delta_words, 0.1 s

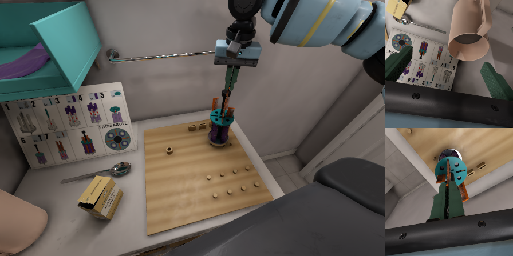R 116 238 423, 0 100 4, -99 -1 13, 3. L -421 202 37, -16 90 39, -93 0 -37, 110. Base. Camera 562, 0 71 70, 100 0 0

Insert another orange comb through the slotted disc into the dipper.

R down 38 away 2 tipaway 0 close 3 L right 0 B500500500
